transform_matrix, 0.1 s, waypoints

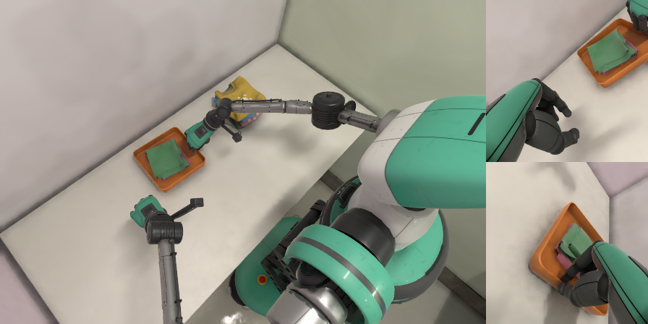R 599 66 38, 21 -2 -98, 8 100 0, 0, tips 15 41 124, 17 53 125, 6 45 63, -10 41 57, -21 41 51. L 451 343 159, 3 -1 -100, -100 9 -3, 10, tips 15 -29 124, 15 -65 125, 7 -43 74, -10 -40 66, -22 -39 60. Base. Camera 158 403 992, 26 -39 -88, -72 -69 10
right matrix: -0.974 0.085 0.211 0.599 0.083 0.996 -0.017 0.066 -0.212 0.001 -0.977 0.038; gripper: 0.000; thumb: 0.015 0.041 0.124; index: 0.017 0.053 0.125; middle: 0.006 0.045 0.063; ring: -0.010 0.041 0.057; little: -0.021 0.041 0.051
left matrix: -0.088 -0.996 0.028 0.451 -0.996 0.088 -0.011 0.343 0.009 -0.029 -1.000 0.159; gripper: 0.010; thumb: 0.015 -0.029 0.124; index: 0.015 -0.065 0.125; middle: 0.007 -0.043 0.074; ring: -0.010 -0.040 0.066; little: -0.022 -0.039 0.060
base: 0.000 0.000 0.000

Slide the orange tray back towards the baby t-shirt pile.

right matrix: -0.972 0.094 0.216 0.570 0.092 0.996 -0.018 0.061 -0.216 0.002 -0.976 0.037; thumb: 0.018 0.071 0.109; index: 0.022 0.024 0.110; ring: -0.010 0.043 0.056; little: -0.021 0.040 0.052
left matrix: -0.088 -0.996 0.035 0.451 -0.996 0.088 -0.011 0.344 0.008 -0.036 -0.999 0.160; thumb: 0.015 -0.028 0.124; index: 0.015 -0.065 0.126; little: -0.021 -0.039 0.060
